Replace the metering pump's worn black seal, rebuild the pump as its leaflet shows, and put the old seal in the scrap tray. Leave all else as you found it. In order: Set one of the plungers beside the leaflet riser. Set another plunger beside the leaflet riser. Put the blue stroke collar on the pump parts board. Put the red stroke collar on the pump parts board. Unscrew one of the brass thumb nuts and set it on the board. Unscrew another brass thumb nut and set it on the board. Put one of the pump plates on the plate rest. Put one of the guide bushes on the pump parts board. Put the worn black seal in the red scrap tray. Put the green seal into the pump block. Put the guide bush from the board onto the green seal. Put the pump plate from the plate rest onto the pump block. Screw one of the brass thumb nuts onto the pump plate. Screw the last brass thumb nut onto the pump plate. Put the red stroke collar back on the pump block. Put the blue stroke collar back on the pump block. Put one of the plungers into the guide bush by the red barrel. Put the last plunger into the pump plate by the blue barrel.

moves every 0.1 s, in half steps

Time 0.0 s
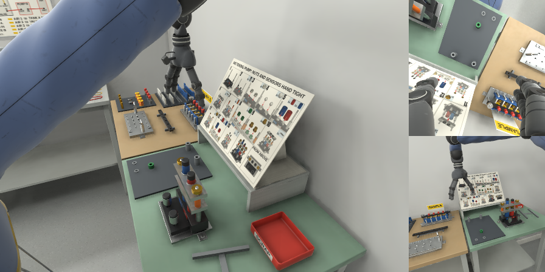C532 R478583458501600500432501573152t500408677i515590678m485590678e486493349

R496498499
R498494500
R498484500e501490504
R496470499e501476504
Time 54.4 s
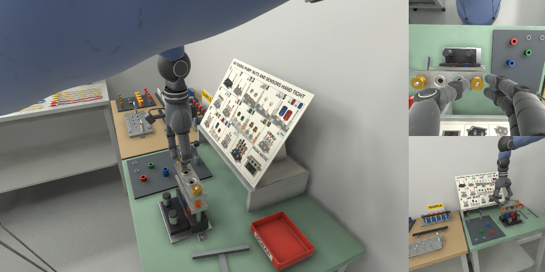C532 R480603386500600500474500597028t500474676i515524678m485525678e514486288

R496500501500588500500
R496498499500564500500t500504500i500494499
R496498499500528500500t500499499i500494499m500495500
R498496502i500495500m500495500
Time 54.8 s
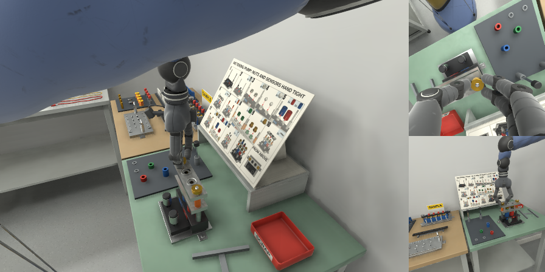C532 R480603386500600500512500599020t500476677i515518678m485519678e514488288

Ri500501500m500495500e501500496
Ri500501500m500495500
Ri500498499m500499500
R496498499500476500500t500505498i500494498m500496498
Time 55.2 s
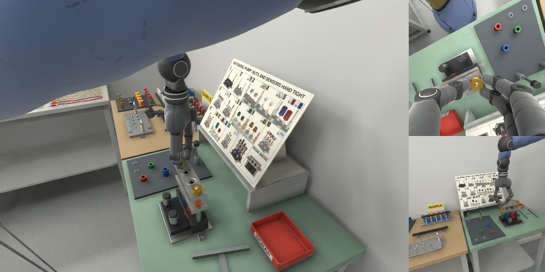C532 R480603386500600500509500600020t500475676i515518678m485516678e514487288

R496498499500440500500t500507498i500492498m500495498e499496496
R496498499500418500500
R496496499500410500500t500506499i500493498m500495498e499496496
R496498499502408500500t500507498i500492497m500494497
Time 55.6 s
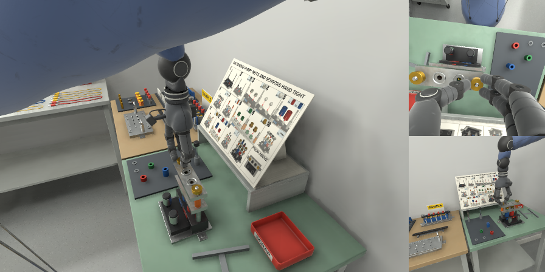C532 R480603386500600500449500586017t500476676i515516678m485515678e513486288

R496498499502408500500t500509497i500491497m500493497e497492495
R498496500500408498500t500510497m500492497
R496496499500408498500t500511496i500490496m500491497
R496498499500410500500e498496498
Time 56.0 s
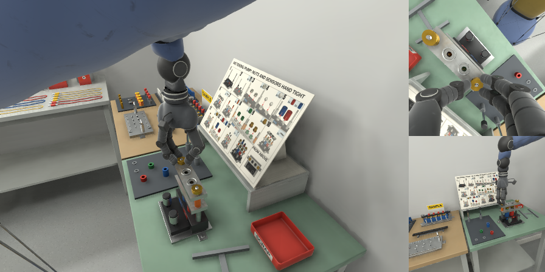C532 R480603386500600500405500532016t500477676i515515678m485515677e513484289

R498498500502408500500
R498496502502408500500
R498498500500408498500e498494500
R496498501500408498500
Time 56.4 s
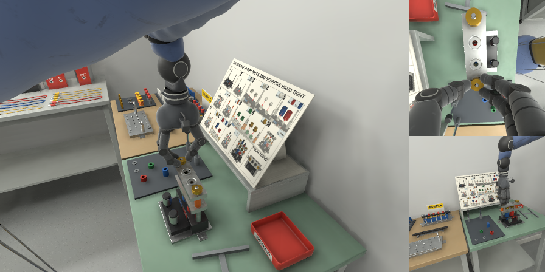C532 R480603386500600500404500471016t500477675i515515678m485515678e512482289

R496496501500410500500e499496496
R498498500502410500500
R498498502502408500500e499496494
R496496501500408498500
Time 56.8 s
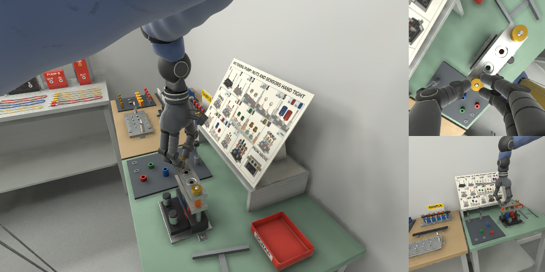C532 R480603386500600500453500412016t500477675i515515678m485515678e512480289

R496498501500408498500e498492500
R496498501500408500500
R496498501500408500500e499496496
R496498501502408500500
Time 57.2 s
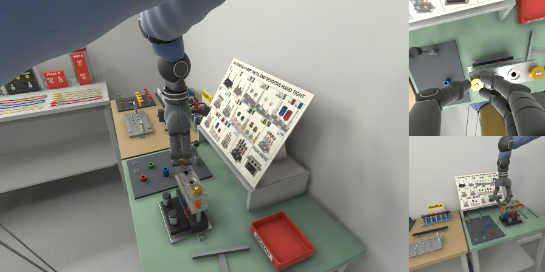C532 R480603386500600500522500402016t500477675i515515678m485515678e511478290

R496498501502408500500e497494495
R496498501500410500500
R496498501500410498500
R496498501502408500500e499496496
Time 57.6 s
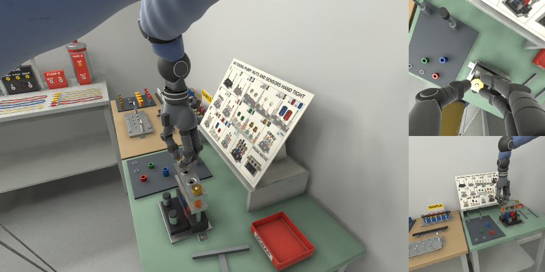C532 R480603386500600500580500440015t500477675i515516678m485515678e510476290

R496498499502408500500
R496498501502408500500m500492497e496492499
R496498501500410500500t500505499i500495499m500496499
R496498501500412498500t500499500i500501500m500501500
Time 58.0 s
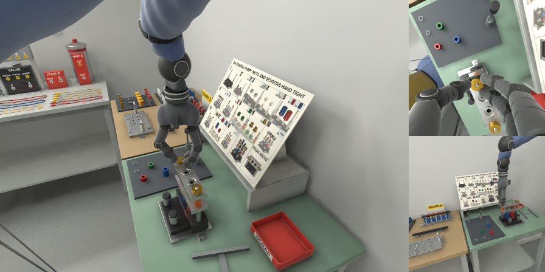C532 R480603386500600500600500505016t500477676i515516678m485515678e509473291

R496498501502434500500t500498500i500502500m500501500
R496498499500470500500t500497500i500503500m500503500
Rt500497500i500503500m500503500
hold
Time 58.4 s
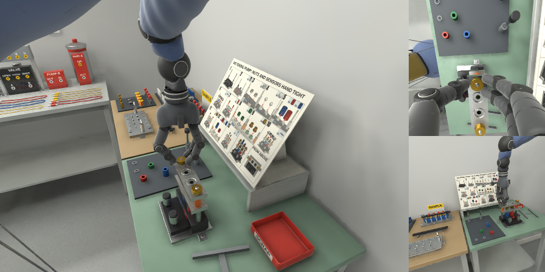C532 R480603386500600500596500527023t500474676i515519678m485519678e508473291

R496498501500502500500t500501500m500502500
R496496499500524500500t500503500e501502494
R498494500500560500500
R498492500500584500500t500501500i500504500m500504500e504512490
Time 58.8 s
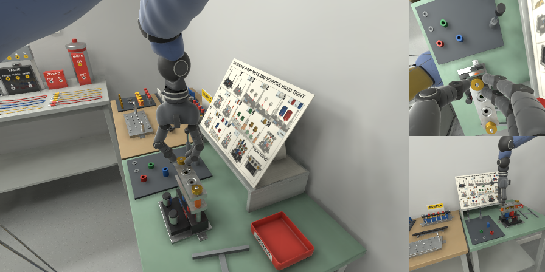C532 R480602386500600500600500496022t500476676i515520678m485520678e509473290

R498494500500590500500t500499501m500505500e503510492
R496496501500592500500i500504500
R496498501498592500500
R498498500498590500500t500499500e507514493
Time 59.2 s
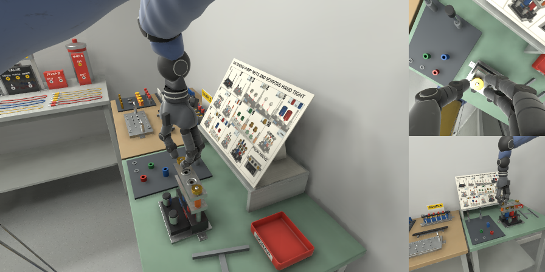C532 R480602386500600500574500432028t500475677i515525678m485525678e510475290

R498496500500592500500
R496496499500592500500e503510492
R496498499500590500500
R496498501498590500500
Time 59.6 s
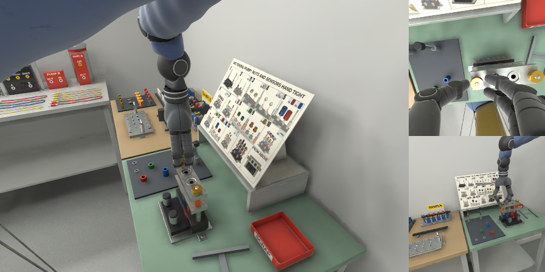C532 R480602386500600500512500401029t500474676i515525678m485525678e510477289

R498498502498592500500e507514497
R498496502500592500500
R496496499500592500500e506514491
R496498497498592500500
